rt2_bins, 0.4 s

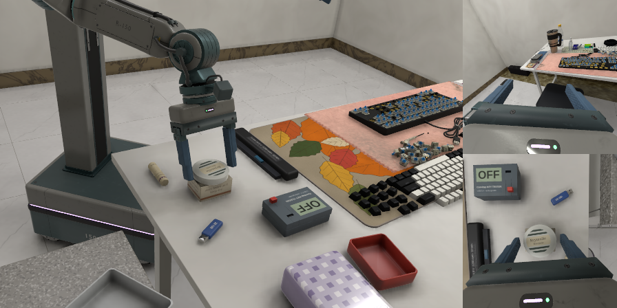R 543 -648 802, 26 -23 -94, -65 -76 0, 83. L 696 246 974, 93 -23 -29, -32 -90 -29, 110. Camera 706 -1292 1241, -16 84 -52, 97 24 8

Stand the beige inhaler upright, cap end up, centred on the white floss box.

0 127 128 138 130 130 128 143 128 128 128 128 128 128 0
